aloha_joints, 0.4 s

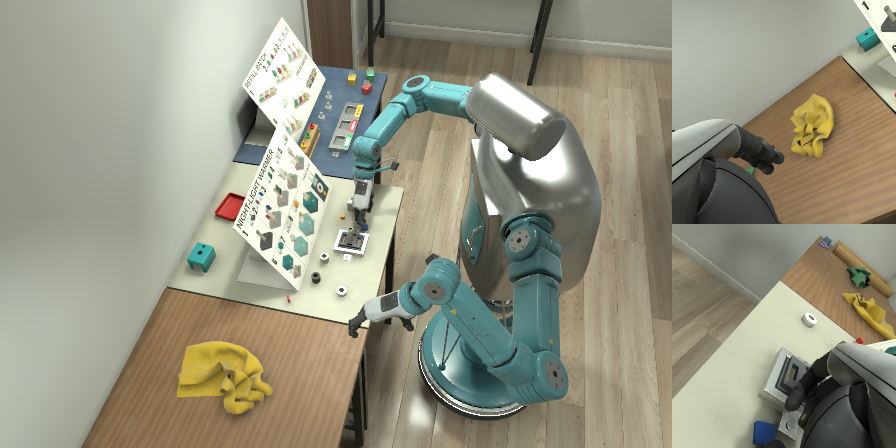R joints 63 53 -73 112 80 -54 -14, 425 -142 39, -8 1 -100, 38 93 -2, 18, tips 16 23 106, 17 69 107, 6 43 74. L joints 51 81 -5 121 83 -96 32, 409 402 321, 0 0 -100, -100 0 0, 96, tips 15 12 123, 21 -106 124, 4 -106 125. Torso joints 313. Base. Camera 454 1012 1419, 4 -64 -77, -100 1 -6
[0.882, 1.406, -0.089, 2.110, 1.444, -1.678, 0.550, 1.00, 0.015, 0.012, 0.123, 0.021, -0.106, 0.124, 0.004, -0.106, 0.125, 1.105, 0.919, -1.271, 1.949, 1.404, -0.935, -0.248, 0.19, 0.016, 0.023, 0.106, 0.017, 0.069, 0.107, 0.006, 0.043, 0.074, 0.313, 0.000, 0.000, 0.000]

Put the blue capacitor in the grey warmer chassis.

[0.882, 1.405, -0.090, 2.110, 1.443, -1.678, 0.550, 1.00, 0.015, 0.012, 0.123, 0.021, -0.106, 0.124, 0.004, -0.106, 0.125, 1.031, 0.952, -1.257, 2.116, 0.972, -0.936, 0.297, 0.20, 0.017, 0.022, 0.106, 0.017, 0.070, 0.108, 0.006, 0.043, 0.075, 0.313, 0.000, 0.000, 0.000]
